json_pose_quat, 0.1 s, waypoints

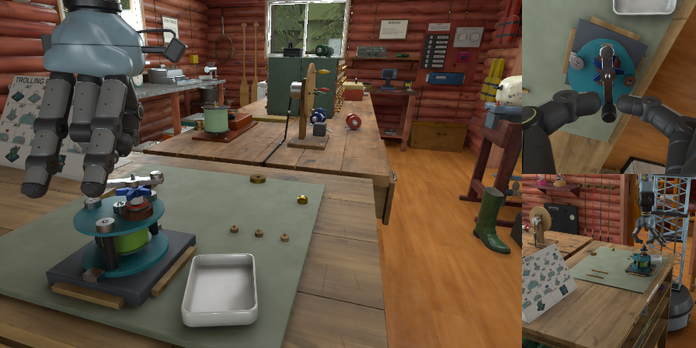R 834 28 1092, 1 0 -100, -24 97 0, 16, tips 0 -21 158, 30 123 159, 0 19 160, -30 119 162. Camera 551 377 1223, 21 -91 -35, -97 -23 1
{"arm": {"position": [0.834, 0.028, 1.092], "rotation": [0.003, -0.121, 0.993, 0.000], "gripper": 0.016, "thumb": [0.000, -0.021, 0.158], "index": [0.030, 0.123, 0.159], "middle": [0.000, 0.019, 0.160], "ring": [-0.030, 0.119, 0.162]}}

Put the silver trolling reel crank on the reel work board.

{"arm": {"position": [0.836, 0.027, 1.078], "gripper": 0.017, "index": [0.030, 0.125, 0.157], "ring": [-0.030, 0.124, 0.156]}}
